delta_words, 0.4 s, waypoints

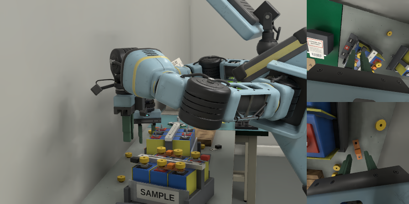R -34 463 1641, 0 100 0, -99 0 -11, 38. L -74 308 1136, 0 100 0, 19 0 98, 16. Base. Camera 511, 0 18 98, 100 2 0

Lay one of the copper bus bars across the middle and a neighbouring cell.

R down 30 near 2 tipaway 0 L right 0 B500500500
